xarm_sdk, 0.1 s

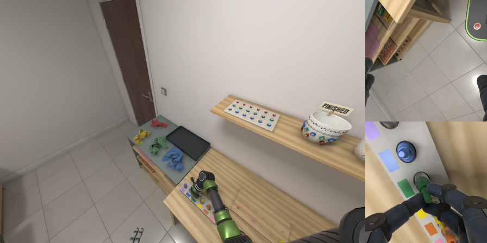R 440 -121 874, 8 -10 -99, 43 -89 13, 0, tips 0 -7 143, 12 9 147, -12 1 144. L 165 212 1011, 48 -5 -88, -87 8 -48, 126, tips 0 75 145, 12 -74 147, -12 -74 147. Base. Camera 113 -2 1845, 76 -3 -65, -4 -100 0
right.set_servo_cartesian([439.9, -121.0, 873.6, 172.8, -1.6, 25.9])
right.set_gripper_position(0)
right.move_thumb(0.0, -6.8, 143.3)
right.move_index(11.5, 9.2, 147.1)
right.move_middle(-11.5, 1.3, 144.2)
left.set_servo_cartesian([164.8, 212.5, 1011.2, -151.2, -0.2, -95.2])
left.set_gripper_position(850)
left.move_thumb(0.0, 75.2, 145.4)
left.move_index(11.5, -74.1, 146.5)
left.move_middle(-11.5, -74.1, 146.5)
base.move(0.0, 0.0, 0.0)

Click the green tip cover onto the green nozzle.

right.set_servo_cartesian([439.1, -122.7, 870.1, 172.8, -1.2, 25.9])
right.move_thumb(0.0, -8.3, 143.3)
left.set_servo_cartesian([165.7, 212.2, 1011.4, -151.3, -0.1, -95.2])
